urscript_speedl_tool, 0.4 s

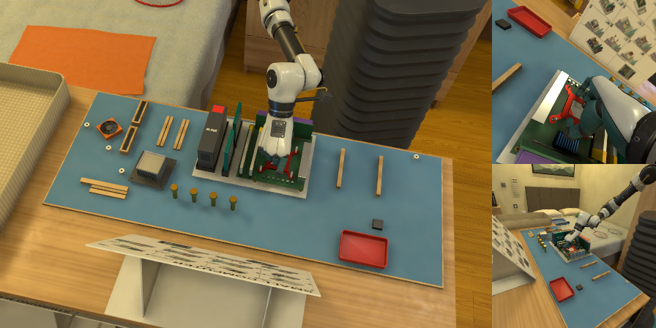R 145 1078 729, 10 99 3, -20 5 -98, 33, tips 15 13 111, 16 78 110, 7 45 63, -10 43 56, -22 42 51. Base. Camera 1113, 4 83 55, 100 -5 0

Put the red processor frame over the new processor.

speedl(in_tool([0.000, 0.000, 0.000, 0.00, 0.00, 0.00]), a=5)
rq_move(156)
set_thumb([-0.003, -0.016, 0.015])
set_index([0.000, 0.015, 0.013])
set_middle([0.000, 0.000, 0.000])
set_ring([0.000, 0.000, 0.000])
set_little([0.000, 0.000, 0.004])
set_base([0.000, 0.000, 0.000])
